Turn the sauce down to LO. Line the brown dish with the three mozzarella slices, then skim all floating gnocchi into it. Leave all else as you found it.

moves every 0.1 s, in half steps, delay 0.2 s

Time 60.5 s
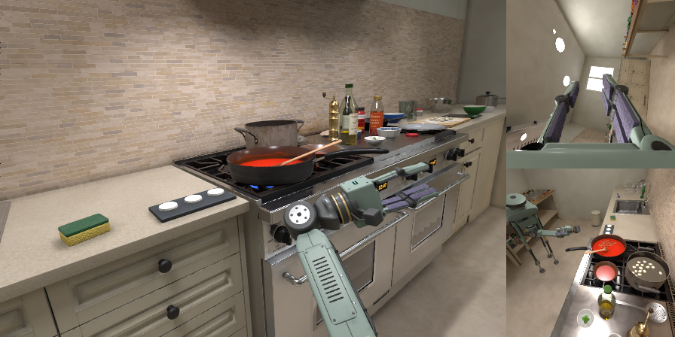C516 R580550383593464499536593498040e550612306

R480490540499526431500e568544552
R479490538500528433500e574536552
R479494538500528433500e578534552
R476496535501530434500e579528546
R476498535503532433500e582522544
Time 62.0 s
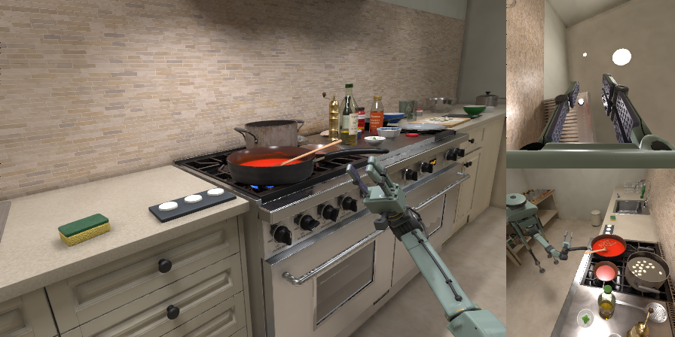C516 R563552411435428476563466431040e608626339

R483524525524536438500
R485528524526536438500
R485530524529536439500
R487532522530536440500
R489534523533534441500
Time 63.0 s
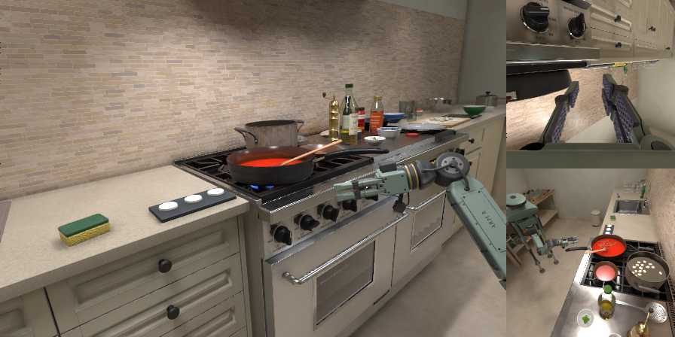C516 R556570424407526526472495404040e633614344

R497542520549522451500
R497542517548518454500
R499544516549514459500
R501544514550510460500
R502546513551508462500
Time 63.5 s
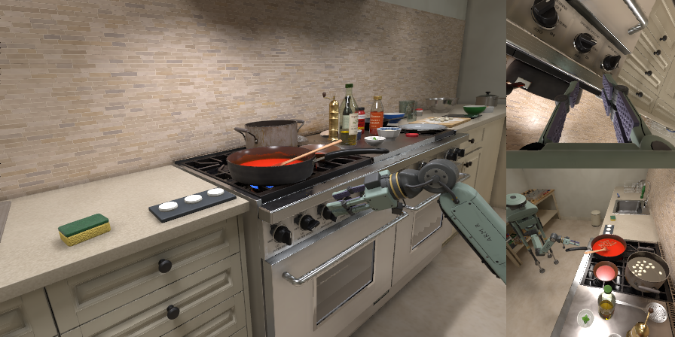C516 R555581429431544558463548420040e638615343

R503544510553504464500
R503546508551498465500
R506546505549496466500
R507544502549492469500
R507544500547490470500
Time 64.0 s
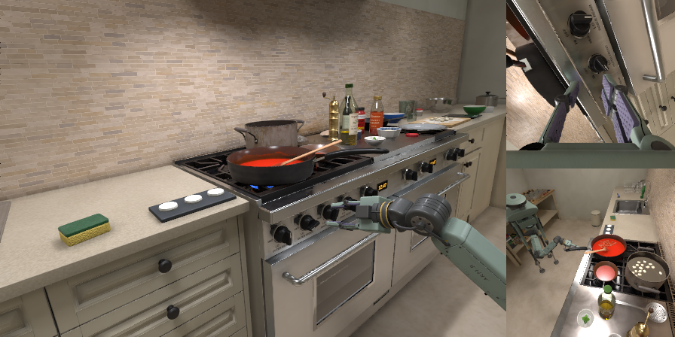C516 R555592432446532578484587453040e644625338

R508546497544488472500
R509548496543488473500
R511542494538488477500e535530467
R510540493533488481500e536520471
R508530494526490485500
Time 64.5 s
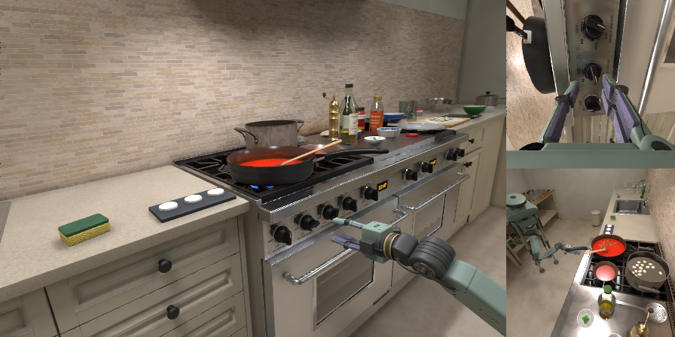C516 R557604431444512582511599492040e651638330

R505522496519492489500
R503510498512494493500
R502506499508496497500
hold
R500502500
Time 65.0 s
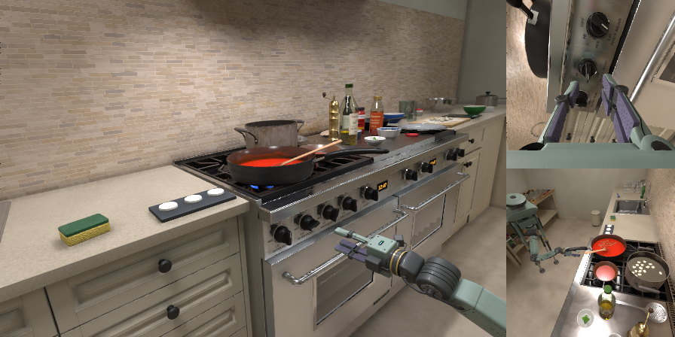C516 R559610430439503579521597513040e658642325

hold
hold
R498500501500500500492
R494498509
R487498517502502499500
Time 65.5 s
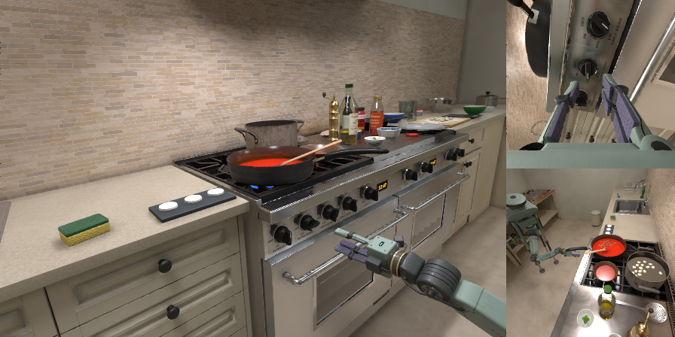C516 R559610430439503579521597513040e658642324

R475498531
R465496543504502499500
R461494551506502501500
R460496550
R467498542503502500500e448494521
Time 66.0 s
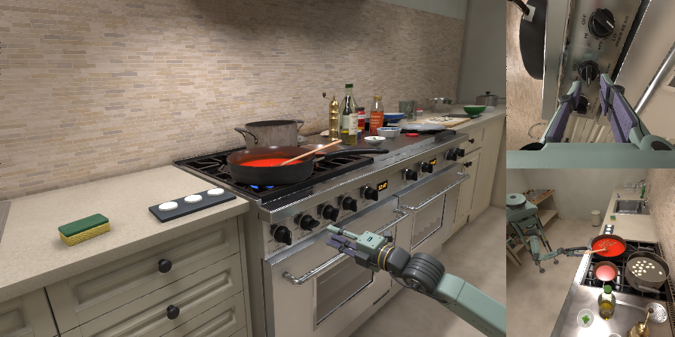C516 R553609437440501580522596515032e652640328

R475498533e456496515
R482502526500502500500e470492513
R484498522e480486513
R490500513
R493500508500500500475
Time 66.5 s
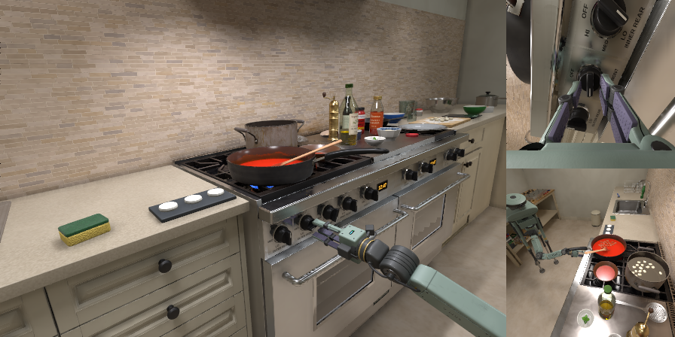C516 R546609447441500581522596516032e641637334

hold
hold
hold
hold
hold
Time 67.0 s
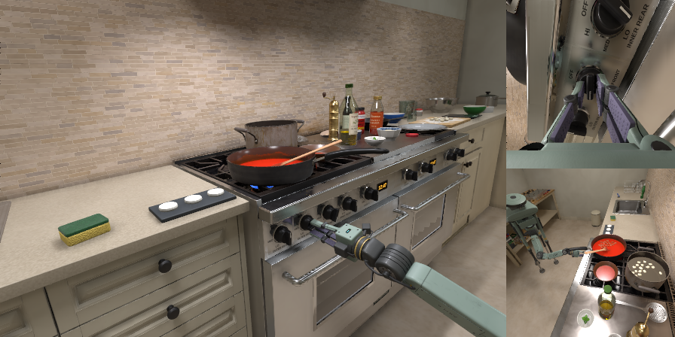C516 R545609448441500581522596516016e639635335

hold
hold
R500502500502500499500
R500502500505500494500
R500502500509500486500e499502498
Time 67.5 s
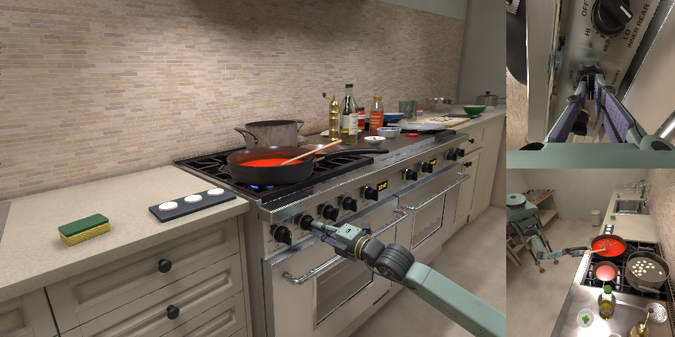C516 R545609448441500581522596516012e639635335

R500502500517500475500
R500502500523500468500e496504498
R500502500529500461500e496506498
R500502500531502457500
R500502500532502456500e504494502
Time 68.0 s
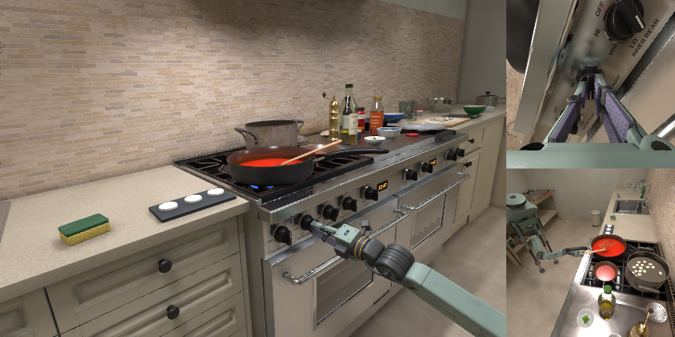C516 R545609448441500580539587529012e639635335

R500502500531500455500e500498500
R501502502531500455500e499502498
R500502500531500457500e500502500
R500502500527500463500e501498502
R500502500520500470500e500500500
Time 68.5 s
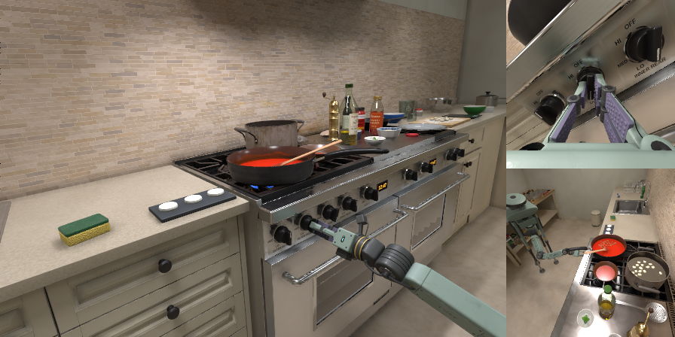C516 R545609448441499581569551551012e639636335

R500502500511500482500
R500502500506500491500
hold
hold
R500502500499500498520
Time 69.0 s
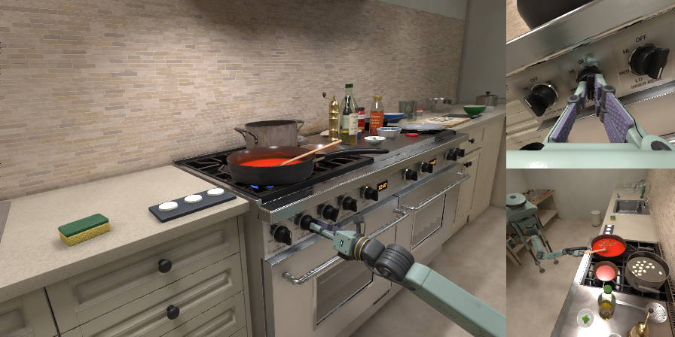C516 R545609448441499581575535556012e639636335

hold
hold
hold
hold
hold
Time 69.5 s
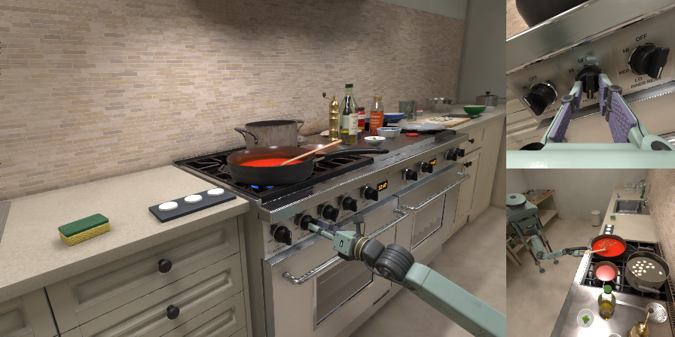C516 R545609448441500581576534556031e639635335

R502500499
R508500491
R516500481
R527498463
R537494443500498497530
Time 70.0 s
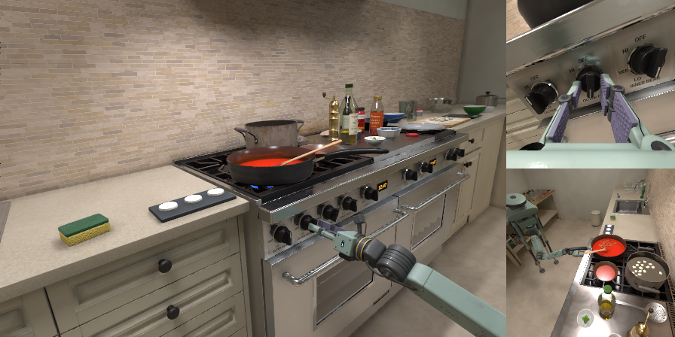C516 R546609447441500581576534555032e640636335

R546484428500496490500
R548476417500492483500e588486475
R549466409501488477500e601460478
R550460403498486474500e605440480
R547458403497488472500e597430480
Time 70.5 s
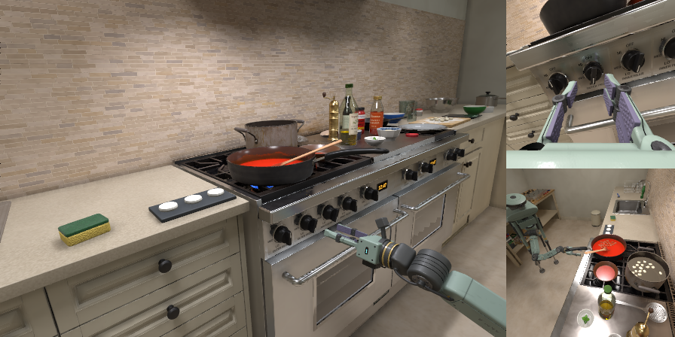C516 R556605430439505579577528558050e654640328

R546458401495488469500
R543456401493488468500
R541452400491490467500
R537450398488492467500
R532446399484494465500e551372485
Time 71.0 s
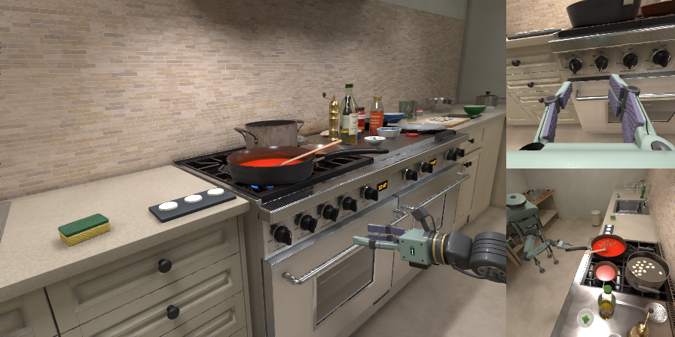C516 R569594405435523572575511565062e677623322

R526444401478496464500
R519440401473498463500
R509438408465500463500
R501440414462502466500
R495452436468504474500
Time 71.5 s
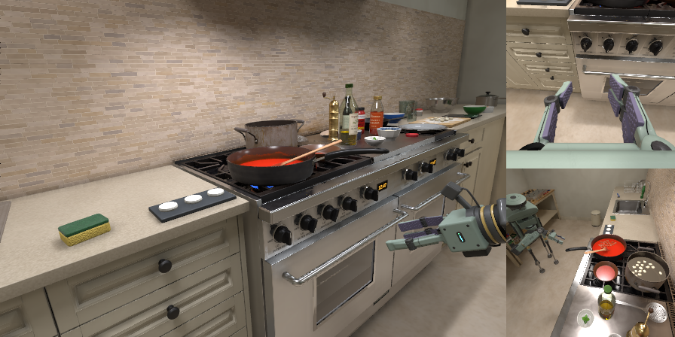C516 R576579378447558561575499566062e687584319

R495468459478504484500
R496482481488502491500
R496492491494500495500
hold
hold
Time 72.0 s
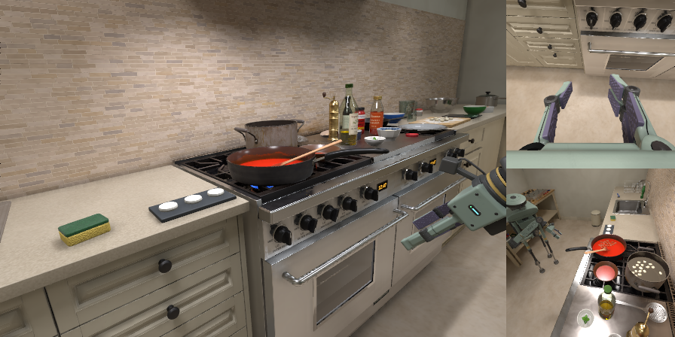C516 R575572368457574552577500564062e681569320

hold
R500496500e501498502
R502488499e501490502
R502476499e501478502
R500464500e500464500
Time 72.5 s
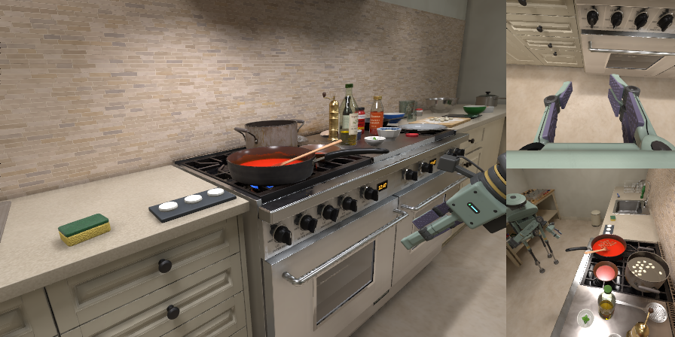C516 R575571368457575551576500564062e680567321

R498454501e499454498
R500446500e497452500
R500450500e497454500
R500456500e500458500
R500460500e500458500
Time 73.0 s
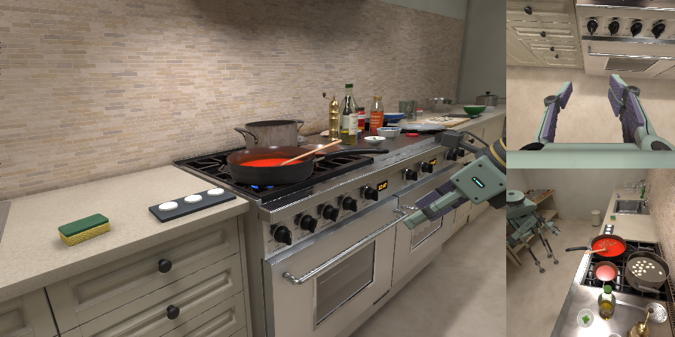C516 R575560368457575551576500564062e680558321

R500460500e500460500
R500460500e500460500
R500460500e500460500
R500460500e500460500
R500462500e500462500
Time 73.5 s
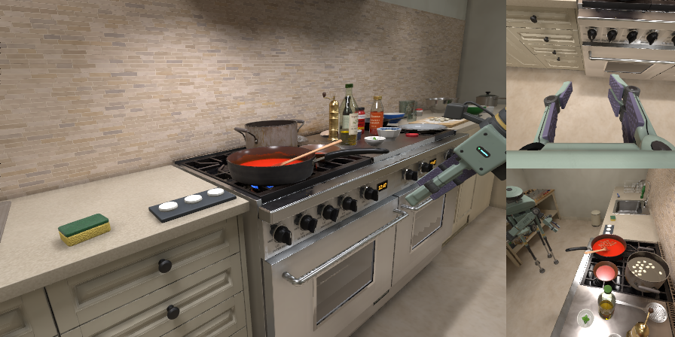C516 R575549368457575551576500564062e679547321

R500464500e500462500
R500462500e500462500
R500462500e500462500
R500460500e500460500
R500460500e500458500
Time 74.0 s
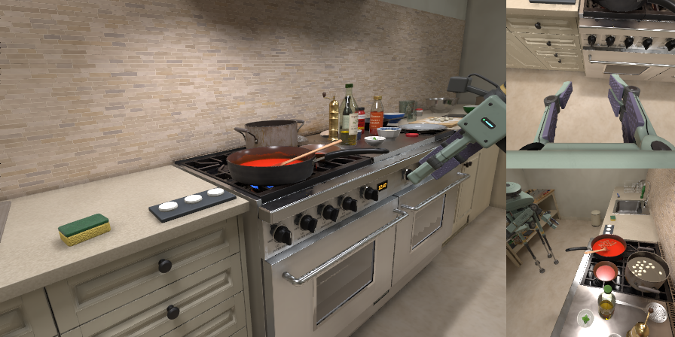C516 R575539368457575551576500564062e679537321

R500458500e500458500
R500464500e501462502
R500474500e503468500
R500486500e503480500
hold
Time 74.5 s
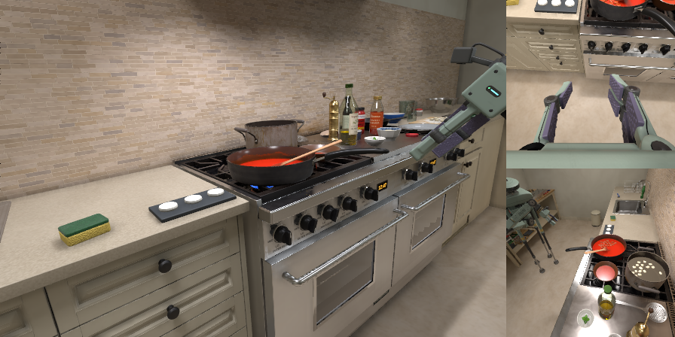C516 R575529368457575551576500564062e679527321

hold
hold
hold
hold
B503500501
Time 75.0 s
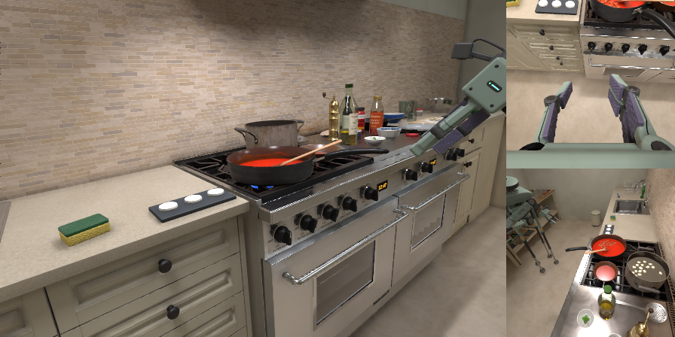C516 R575528368457575551576500564062e680524321

B509501502
B517502503
B526503505
B534503507
B542504509
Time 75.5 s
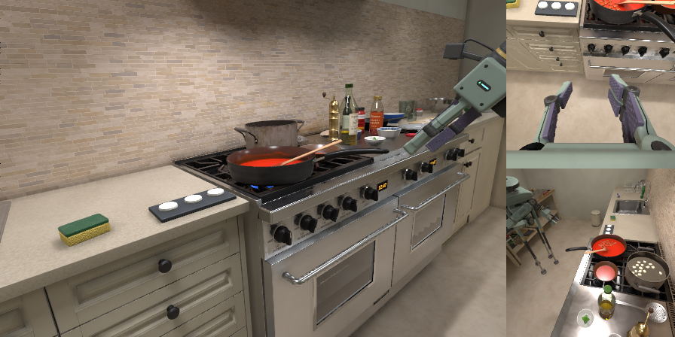C516 R573528372457575551576500565062e679524324

R500502503 B549505511
B556506512
B561506513
B564506513
B568507514
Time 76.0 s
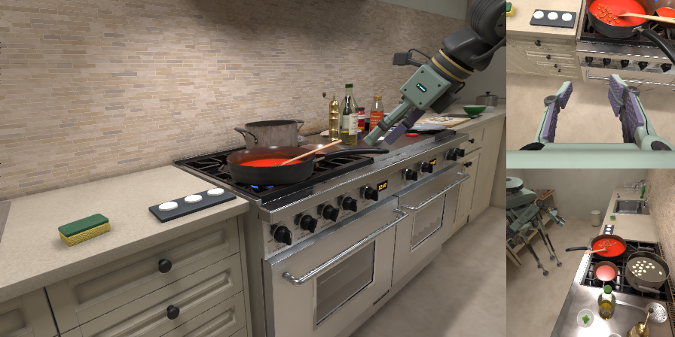C516 R563528394455575549574500568062e671524348

B572508515
B574508516
B574508516
B574508516
B572507515
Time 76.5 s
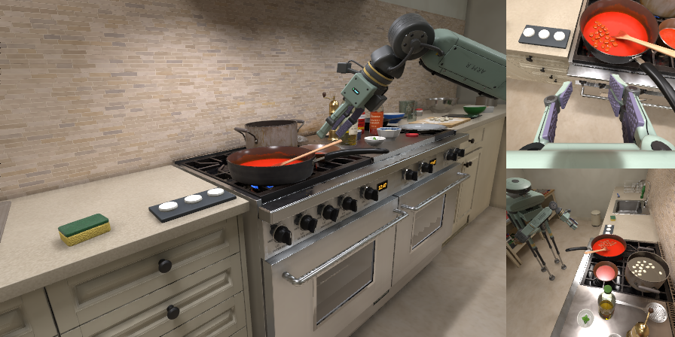C516 R546528426453575547570500572062e657524386

B570507515
B568507514
B564507514
B558506512
B552505511
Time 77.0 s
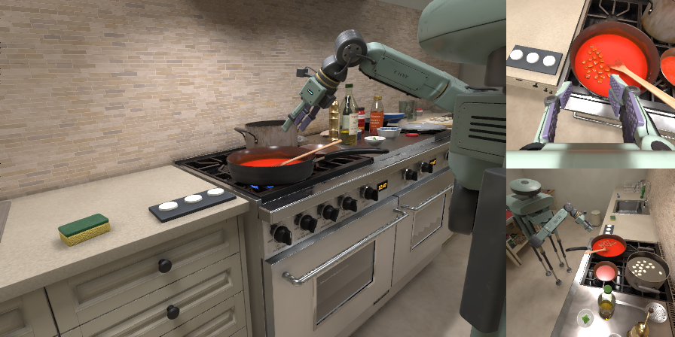C516 R528528458450575544566500575062e640524424

B545504510
B539504509
B531503506
B522502504
B513501503
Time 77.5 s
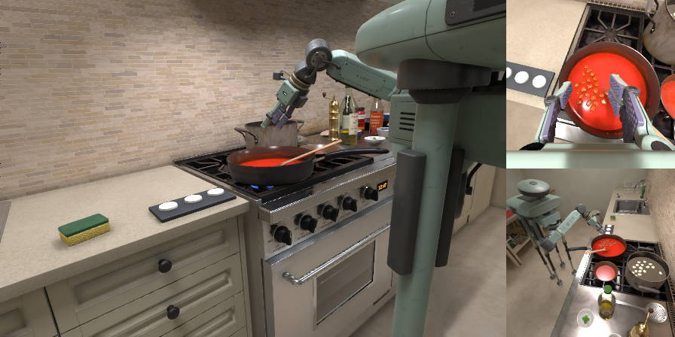C516 R514528479449575542563500578062e626524450

B506501502
hold
hold
hold
hold
